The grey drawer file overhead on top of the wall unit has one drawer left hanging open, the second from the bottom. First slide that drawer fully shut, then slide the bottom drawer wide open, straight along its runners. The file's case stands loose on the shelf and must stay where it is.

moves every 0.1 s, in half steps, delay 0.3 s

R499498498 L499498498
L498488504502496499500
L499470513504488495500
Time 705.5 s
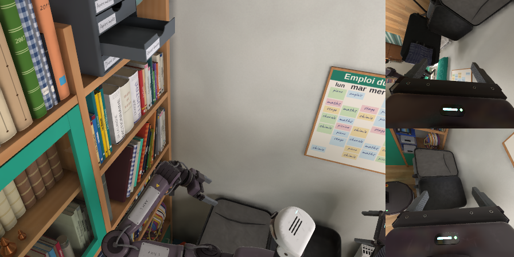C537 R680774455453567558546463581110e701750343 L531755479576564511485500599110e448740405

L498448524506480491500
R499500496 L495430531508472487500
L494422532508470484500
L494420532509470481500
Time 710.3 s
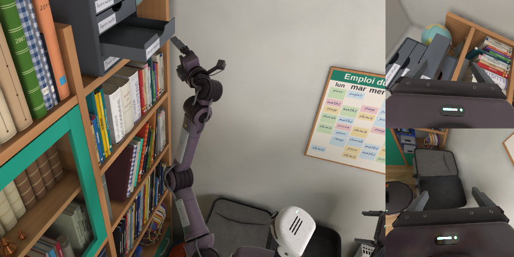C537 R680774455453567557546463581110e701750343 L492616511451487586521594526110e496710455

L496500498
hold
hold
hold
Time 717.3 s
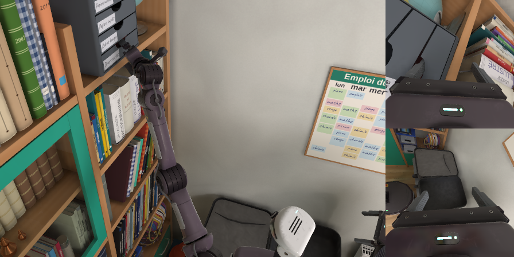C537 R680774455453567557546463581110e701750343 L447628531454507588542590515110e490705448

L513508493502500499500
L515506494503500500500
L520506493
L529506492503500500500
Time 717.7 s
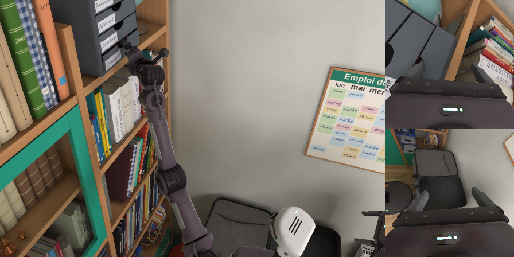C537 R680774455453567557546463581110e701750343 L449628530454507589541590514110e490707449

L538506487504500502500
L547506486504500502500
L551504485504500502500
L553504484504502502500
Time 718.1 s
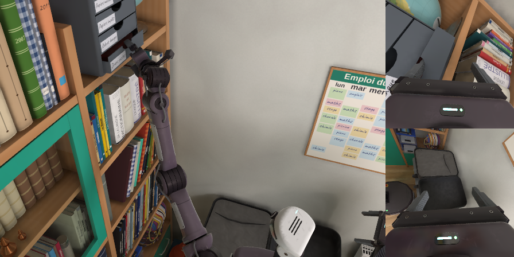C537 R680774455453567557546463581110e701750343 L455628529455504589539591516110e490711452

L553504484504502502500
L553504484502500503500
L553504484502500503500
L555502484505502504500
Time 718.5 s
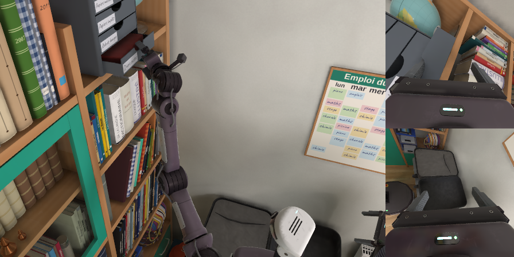C537 R680774455453567557546463581110e701750343 L466628526455500590537591518110e491715456

L555502484505502504500
L555502484504502505500
L557502483504500505500
L555500484505500504500
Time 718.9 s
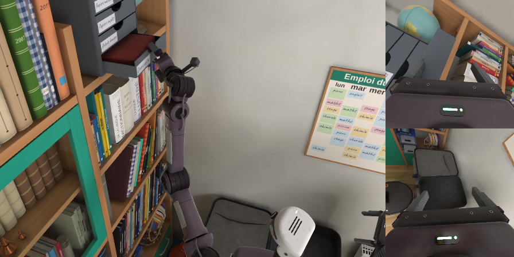C537 R680774455453567557545463581110e701750343 L477627523456497590534592520110e494717458

L554500486505502504500
L549500486
L542500489502502503500
L533500491
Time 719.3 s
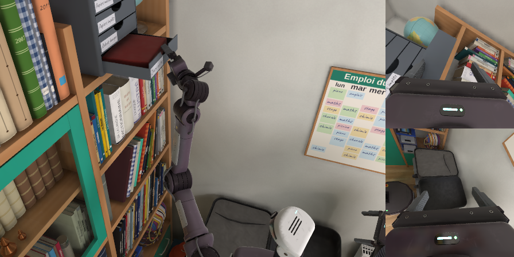C537 R680774455453567557545463581110e701750343 L488627520457493590531592522110e496719460

L527500493502502503500
L521500495502502503500
L519500496
L515498494501502504500
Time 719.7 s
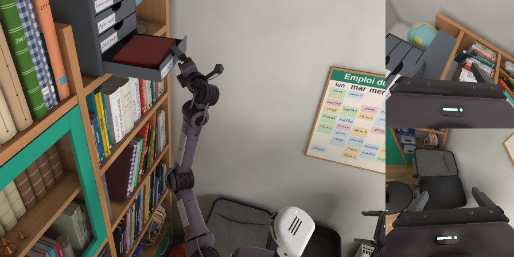C537 R680774455453567557545463581110e701750343 L495627518457492590531592523110e497718460

L507496490
L508494477
L514496458
L520498443504502502500
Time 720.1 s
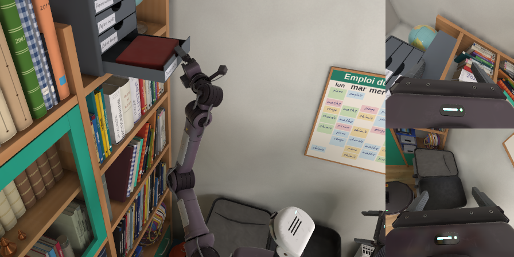C537 R680774455453567557546463581110e701750343 L497627517458491590529593523110e498718461

L525502435506502505500
L530502439511504509500
L537500449517508513500
L541502455521508515500
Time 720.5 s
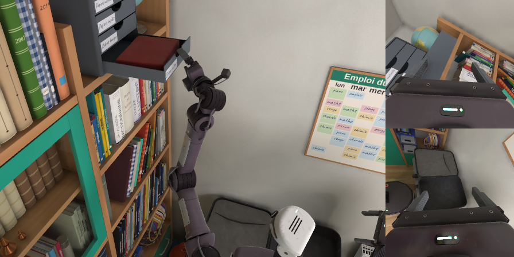C537 R680774455453567557546463581110e701750343 L501627508459488591528593525110e499720462

L540506453521508515500
L531508455517506513500
L519508464510504507500
L508506477507502503500
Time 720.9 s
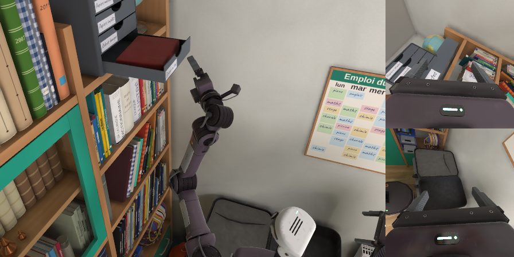C537 R680774455453567557546463581110e701750343 L510627497466472590520591536110e499726464

hold
hold
hold
hold
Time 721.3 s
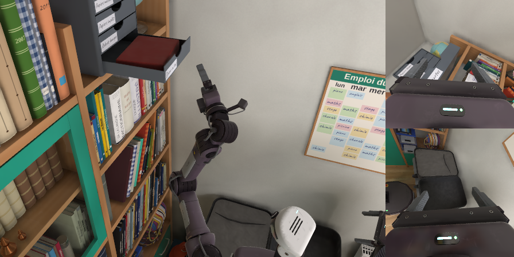C537 R680774454453567557546463581110e701750343 L514629491470464588517589542110e499729465

hold
hold
hold
hold
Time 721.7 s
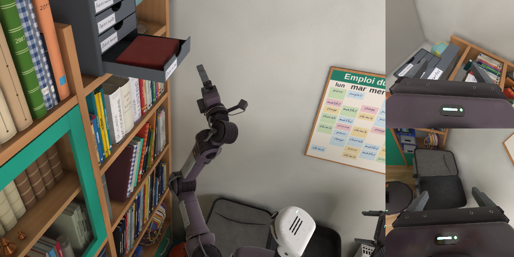C537 R680774455453567557546463581110e701750343 L514629491470464588517589542110e499729465

hold
hold
hold
hold
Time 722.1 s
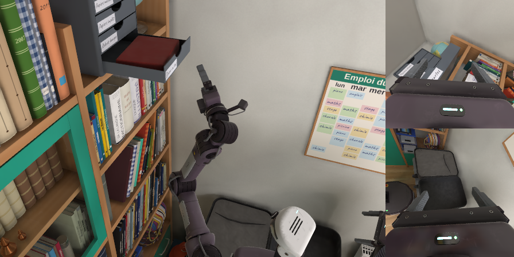C537 R680774454453567557546463581110e701750343 L514629491470464588517589542110e499729465

hold
hold
hold
hold
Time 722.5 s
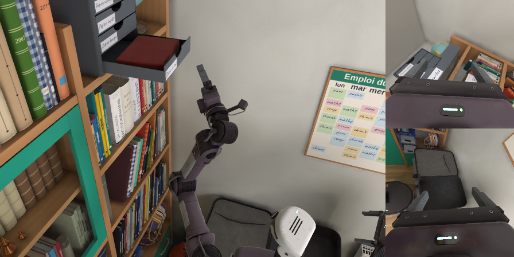C537 R680774455453567557546463581110e701750343 L514629491470464588517589542110e499729465

done
